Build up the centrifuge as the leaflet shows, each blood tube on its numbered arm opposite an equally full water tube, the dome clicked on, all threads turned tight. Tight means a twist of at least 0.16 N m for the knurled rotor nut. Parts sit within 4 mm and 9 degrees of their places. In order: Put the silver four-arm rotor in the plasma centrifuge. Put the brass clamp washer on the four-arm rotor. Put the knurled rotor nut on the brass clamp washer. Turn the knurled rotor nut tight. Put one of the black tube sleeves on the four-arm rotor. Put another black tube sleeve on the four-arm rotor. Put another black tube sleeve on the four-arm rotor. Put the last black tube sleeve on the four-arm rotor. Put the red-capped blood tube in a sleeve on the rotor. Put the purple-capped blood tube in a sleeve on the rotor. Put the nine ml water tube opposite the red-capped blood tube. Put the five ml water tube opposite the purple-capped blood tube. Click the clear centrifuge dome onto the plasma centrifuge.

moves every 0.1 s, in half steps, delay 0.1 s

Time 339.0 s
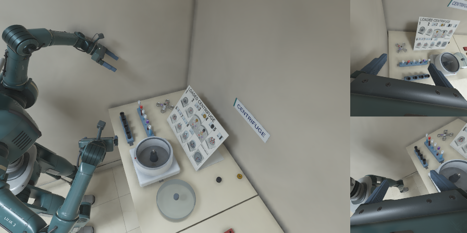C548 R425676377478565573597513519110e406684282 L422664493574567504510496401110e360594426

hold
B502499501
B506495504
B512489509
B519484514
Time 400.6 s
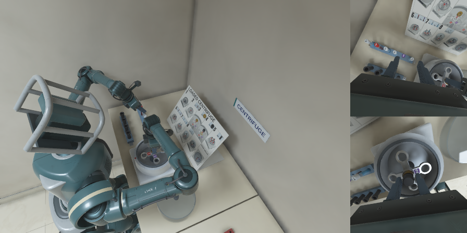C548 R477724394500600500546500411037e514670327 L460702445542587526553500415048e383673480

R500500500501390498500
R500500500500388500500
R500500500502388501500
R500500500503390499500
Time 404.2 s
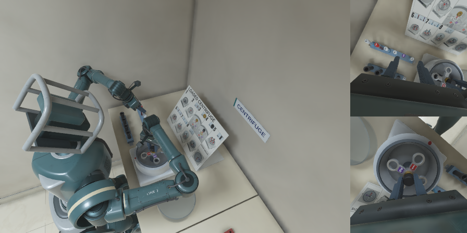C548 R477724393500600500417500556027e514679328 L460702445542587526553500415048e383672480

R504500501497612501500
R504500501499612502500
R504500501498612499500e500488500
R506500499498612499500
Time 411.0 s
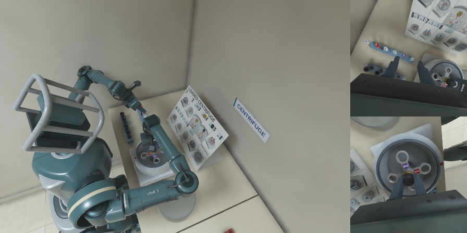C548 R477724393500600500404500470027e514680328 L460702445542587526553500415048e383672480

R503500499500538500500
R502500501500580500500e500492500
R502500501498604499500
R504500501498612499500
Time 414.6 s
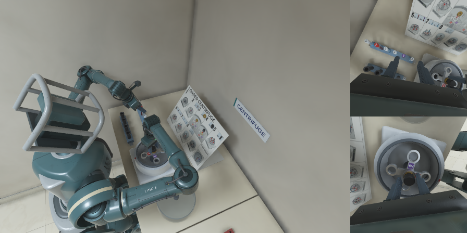C548 R477725394500600500434500425037e514669327 L460702445542587526553500415048e383672480

R498500499500498500500
R500500500500464500500
R500500500501420498500
R500500500501396498500
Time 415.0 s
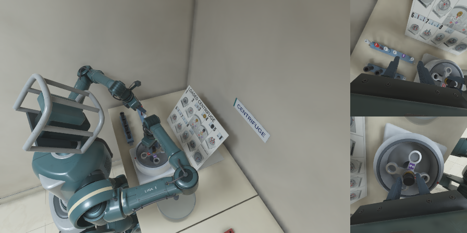C548 R477724393500600500457500410037e514670327 L460702445542587526553500415048e383672480

R500500500501390498500
R500500500502388501500
R500500500502388501500
R500500500501388498500
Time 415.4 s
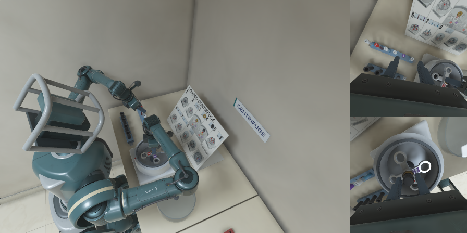C548 R477724393500600500537500407037e514672327 L460702445542587526553500415048e383672480

R500502500501388498500
R500500500501390498500
R500500500503390499500
R500500500502388501500
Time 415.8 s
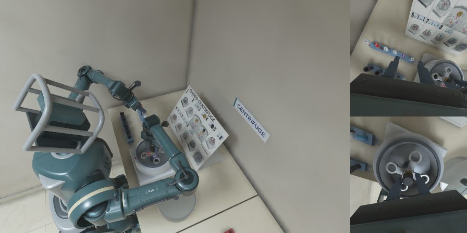C548 R477724394500600500593500463037e514674327 L460702445542587526553500415048e383672480

R500500500500388500500
R500500500501390498500
R500500500501390498500
R501500498503388499500
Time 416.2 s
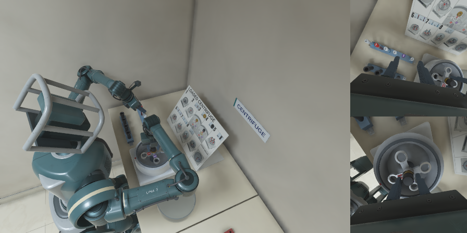C548 R477724393500600500590500543037e514676328 L460702445542587526553500415048e383672480

R500500500503388499500
R500500500501388498500e500498500
R500500500500388500500
R500500500500390500500
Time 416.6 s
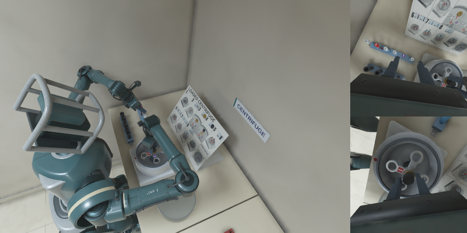C548 R477724393500600500530500595037e514676327 L460702445542587526553500415048e383672480

R500502500501390498500
R500500500503388499500
R500500500500388500500
R500500500500388500500
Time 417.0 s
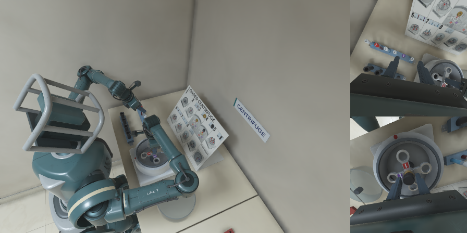C548 R477725393500600500451500587037e514678328 L460702445542587526553500415048e383672480

R500500500501388498500
R500500500503390499500
R500500500503390499500
R500500500501388498500
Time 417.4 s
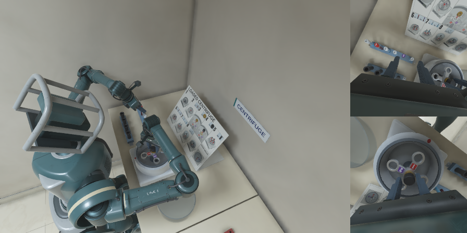C548 R477725393500600501403500524037e514679328 L460702445542587526553500415048e383672480

R500500500501392498500
R500500500500426500500
R500500500500468500500
R500500500
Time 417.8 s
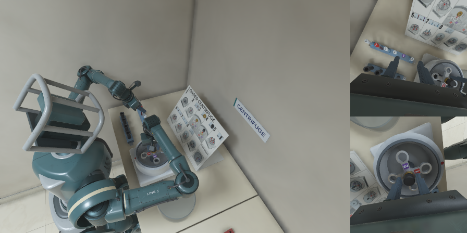C548 R477725393500600500405500470037e514680328 L460702445542587526553500415048e383672480

hold
R500500500500502500463
hold
hold
hold
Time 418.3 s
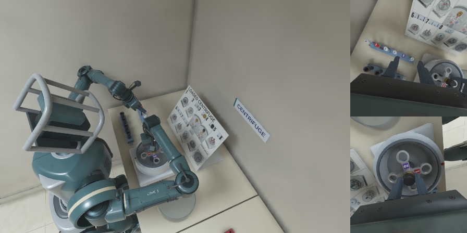C548 R477725393500600500405500470027e514680328 L460702445542587526553500415048e383672480

R503500499500502500500
R503500499500536500500
R503500499498580499500
R503500499497606501500
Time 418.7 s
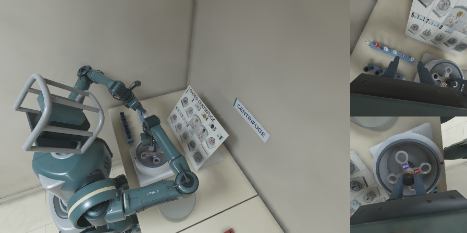C548 R477725393500600500401500487027e514680328 L460702445542587526553500415048e383672480

R504500501497612501500e499488502
R504500501497614501500
R504500501500614500500
R504500501500614500500
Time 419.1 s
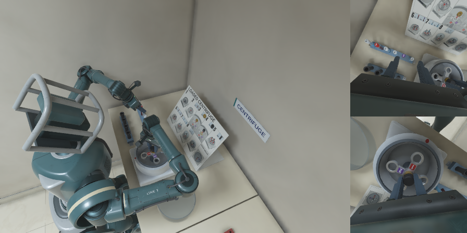C548 R477725393500600500422500563027e514678328 L460702445542587526553500415048e383672480

R504500501497614501500
R504500501497614501500
R506500499497612501500
R506500499498612499500
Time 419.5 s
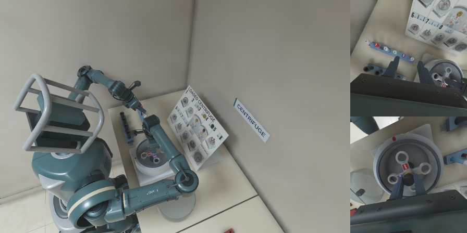C548 R477725394500600500493500600027e514678328 L460702445542587526553500415048e383672480

R506500499498614499500
R506500499497614501500e501486496
R504500498497614501500
R504500498497614501500
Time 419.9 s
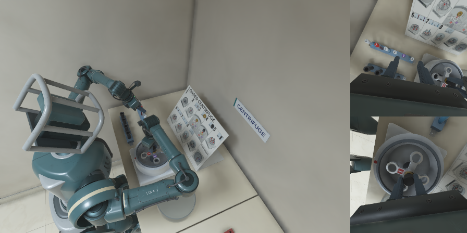C548 R477725394500600501568499573027e514676327 L460702445542587526553499415048e383673480

R504500498497612501500
R504500498496612502500
R504500498496614502500
R502500497498614503500
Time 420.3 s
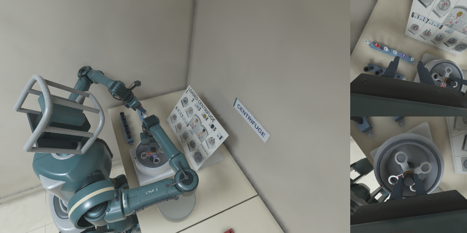C548 R477725394500600501600500500027e514674328 L460702445542587526553499415048e383673480

R502500497499614502500
R502500497499612502500
R502500497498612503500
R501500498498614503500
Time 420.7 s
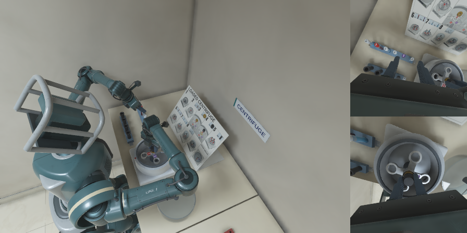C548 R477725394501600501568500427027e514673327 L460702445542587526553500415048e383673480

R501500498499614502500
R501500498497612501500
R501500498497612501500
R501500498499612502500
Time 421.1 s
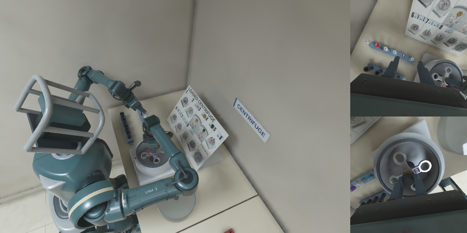C548 R477725394500600500493500400027e514671327 L460702445542587526553500415048e383673480

R500500500499608502500
R500500500499576502500
R500498500499532502500
hold
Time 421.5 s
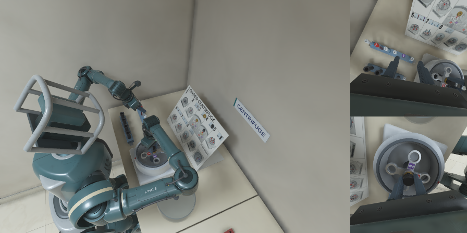C548 R477725393501600501434501425027e514670327 L460702445542587526553500415048e383673480

hold
R500498500499500502510
hold
R500500500
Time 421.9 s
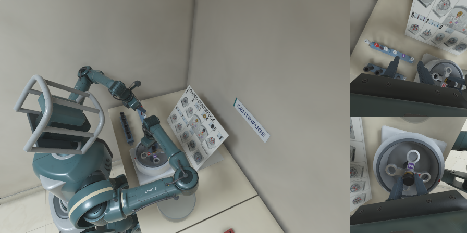C548 R477725393500600501434501425037e514670327 L460702445542587526553500415048e383673480

hold
R500502500500482500500
R500500500500440500500
R500500500500406500500
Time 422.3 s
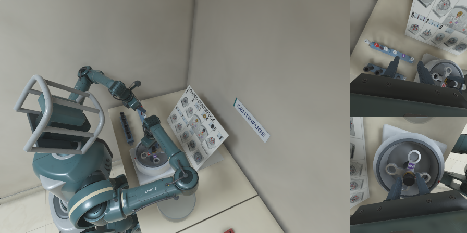C548 R477725393500600500449500414037e514671327 L460702445542587526553500415048e383673480

R500500500501392498500
R500500500501388498500
R500500500501388498500
R500500500503390499500
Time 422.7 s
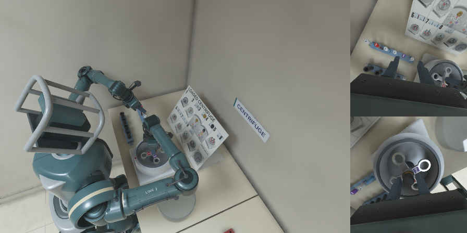C548 R477725394500600500527500404037e514673327 L460702445542587526553500415048e383673480

R500500500502390501500
R501500498500388500500
R500500500501388498500
R500500500503388499500
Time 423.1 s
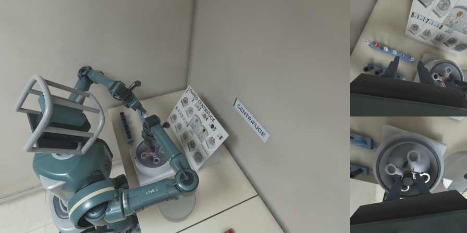C548 R477725393500600500589500454037e514675327 L460702445542587526553500415048e383673480

R500500500503388499500
R500500500501390498500
R500500500501390498500
R500500500501388498500
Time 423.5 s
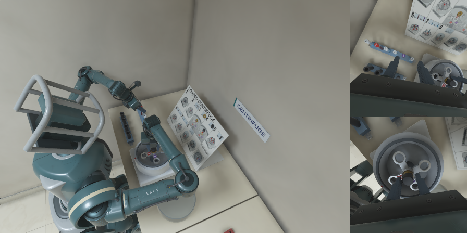C548 R477725394500600500594500534037e514677328 L460702445542587526553500415048e383673480

R500500500500388500500
R500500500500390500500
R500500500502390501500
R500500500503388499500e500502500
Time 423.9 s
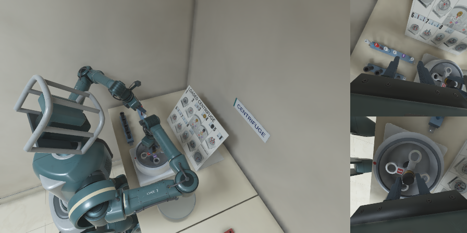C548 R477725394500600500540500592037e514679328 L460702445542587526553500415048e383673480

R500500500503388499500
R500502500501390498500
R500502500501390498500
R500500500500388500500
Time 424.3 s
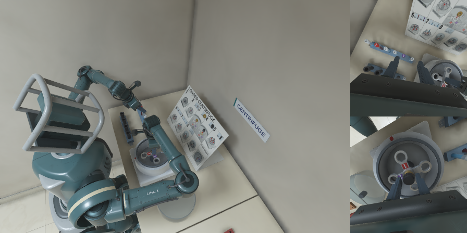C548 R477725394500600500460500592037e514679328 L460702445542587526553500415048e383672480

R500500500500388500500
R500500500501388498500
R500500500503390499500
R500500500502390501500
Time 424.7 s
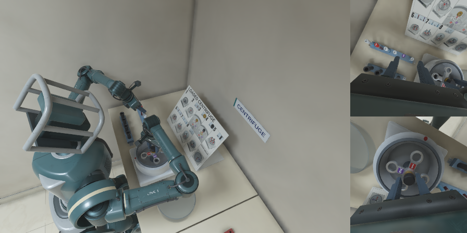C548 R477725394500600500406500533037e514680328 L460702445542587526553500415048e383672480

R501500498501388498500
R500500500501404498500
R500500500500448500500
R500500500500484500500
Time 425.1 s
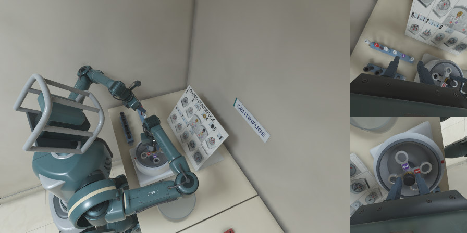C548 R477725394500600500404500471037e514681328 L460702445542587526553500415048e383672480

hold
hold
R500500500500502500463
hold
hold
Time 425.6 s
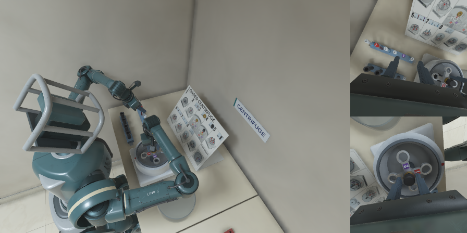C548 R477725393500600500405500470033e514681328 L460702445542587526553500415048e383672480

hold
R502500501500500500500
hold
R502500501500518500500
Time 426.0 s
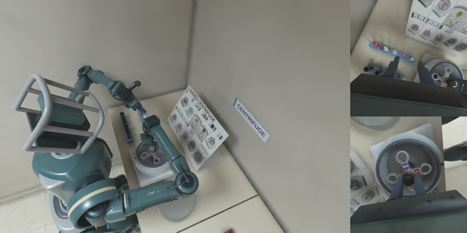C548 R477725393500600500405500470027e514681328 L460702445542587526553500415048e383672480

R502500501500560500500
R502500501498596499500
R504500501497612501500
R504500501499614502500
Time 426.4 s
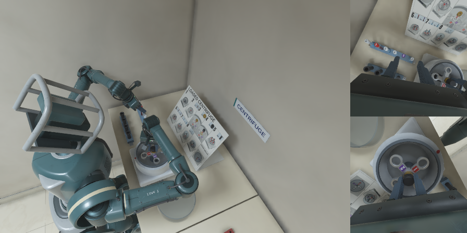C548 R477725393500600500404500528027e514681328 L460702445542587526553500415048e383672480

R504500501500614500500e501490498 Le501500498
R504500501498616499500
R504500501497616501500
R504500501499616502500
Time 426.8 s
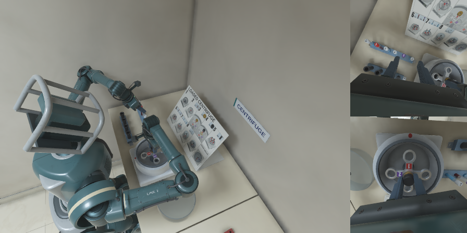C548 R477725394500600500456500590027e514679328 L460702445542587526553500415048e383673480

R506500499500614500500
R506500499498614499500
R506500499497616501500
R506500499497616501500
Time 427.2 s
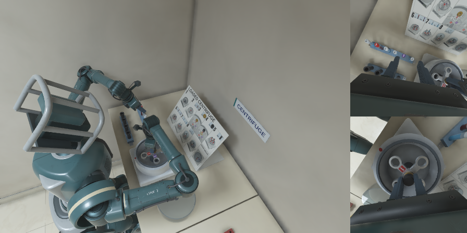C548 R477725394500600501537499593027e514679328 L460702445542587526553500415048e383672480

R506500499497614501500e501486496
R504500498497614501500
R504500498497616501500
R504500498496616502500
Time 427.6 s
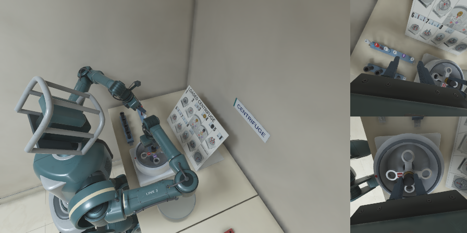C548 R477725394500600501594499535027e514677327 L460702445542587526553500415048e383673480

R504500498496614502500
R502500497496614502500
R502500497499614502500
R502500497499614502500
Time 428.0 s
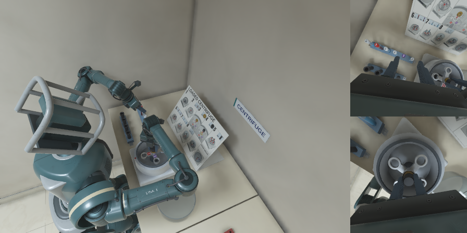C548 R477725394500600501589500455027e514675327 L460702445542587526553500415048e383673480

R502500497498616503500
R501500498498616503500
R501500498499616502500
R501500498499600502500
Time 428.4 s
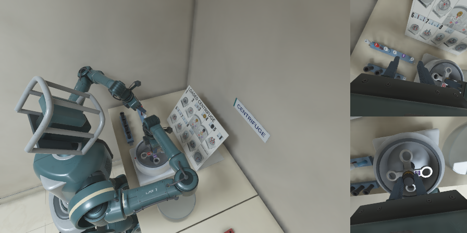C548 R477725394500600500527500404028e514674327 L460702445542587526553500415048e383673480

R501500498499556502500
R501500498500520500500
hold
hold
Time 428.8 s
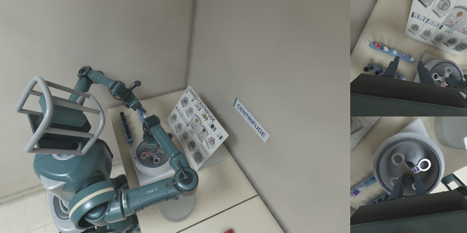C548 R477725394500600500503500400027e514673327 L460702445542587526553500415048e383673480

R500500500500502500513
hold
hold
hold
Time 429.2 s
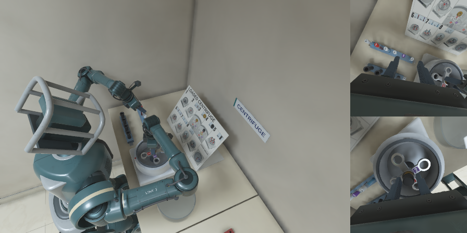C548 R477725393500600500502500400040e514673327 L460702445542587526553500415048e383673480

hold
hold
R500490500
R501476498
R506460495501498498503
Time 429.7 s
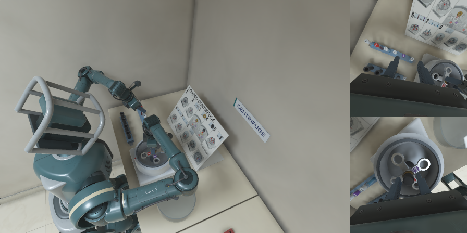C548 R477723393500600500502500400040e514672327 L460702445542587526553500415048e383673480

R512450486499496497500
R524448473500490493500
R540454457500486486500
R555466441502482480500
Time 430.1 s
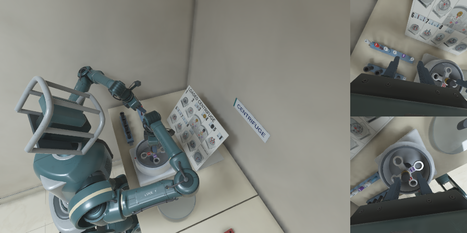C548 R482712388506600501509500400043e514666321 L460702445542587526553500415048e383673480

R567478432503478478500
R571484425504476476500
R571484425504476476500
R571482425505476475500
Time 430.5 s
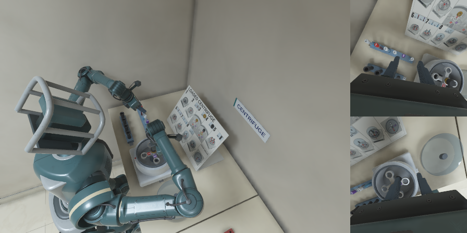C548 R497708373522597507526501403043e515666300 L460702445542587526553499415048e383673480

R571482425507476476500
R569482424507476476500
R567482427508476478500
R562484436506478480500
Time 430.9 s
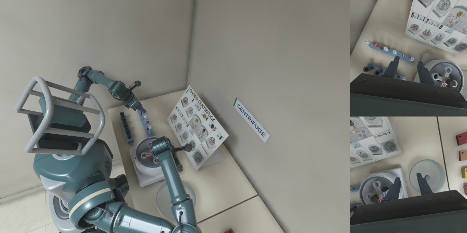C548 R512704357536592518543501410043e510670275 L460702445542587526553499415048e383673480

R554486443507480483500
R538490458506486487500
R523494474504492491500
R511498491
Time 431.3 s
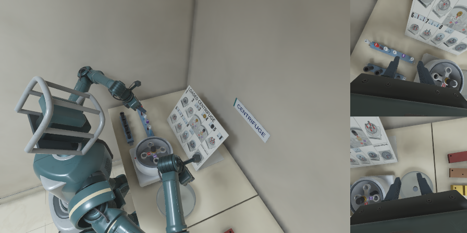C548 R521702348542587526553500415043e502674261 L460702445542587526553500415048e383673480

R504500498
hold
hold
B496500500
B486498499
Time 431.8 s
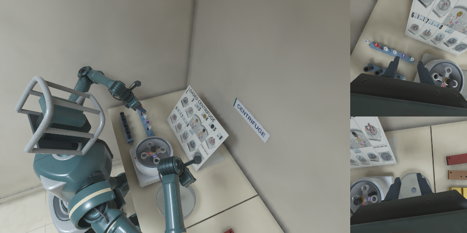C548 R521702347542587526553500415043e502674260 L460702445542587526553500415048e383673480

B471497499
B456495498
B446494497
B443494497
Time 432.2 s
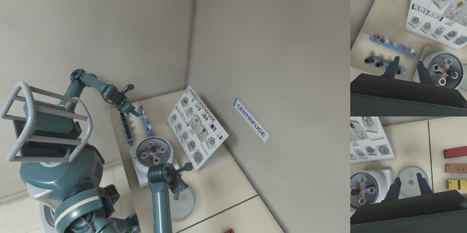C548 R508702336543587526552500415043e488674249 L447702434542587526552500415048e370673469

B444494498
B451495498
B461496498
B476497499
